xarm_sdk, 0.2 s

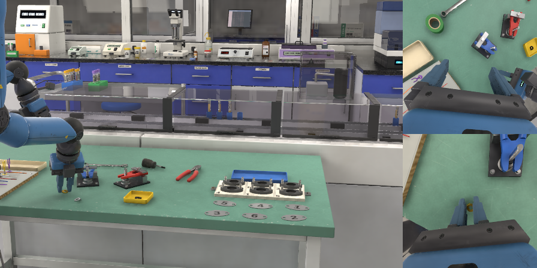R 365 -29 28, 12 42 -90, 93 -36 -4, 19. L 405 121 169, 37 -14 -92, -12 -99 10, 94. Camera -504 -1473 572, 70 68 -22, 70 -71 1
right.set_servo_cartesian([364.7, -28.8, 28.2, -177.5, -25.9, 68.0])
right.set_gripper_position(169)
left.set_servo_cartesian([404.6, 121.0, 168.9, 174.0, -22.2, -4.8])
left.set_gripper_position(850)

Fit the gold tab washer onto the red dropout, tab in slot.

right.set_servo_cartesian([364.8, -28.8, 40.0, -177.5, -25.9, 68.1])
right.set_gripper_position(98)
left.set_servo_cartesian([404.7, 121.0, 168.9, 174.0, -22.3, -4.9])
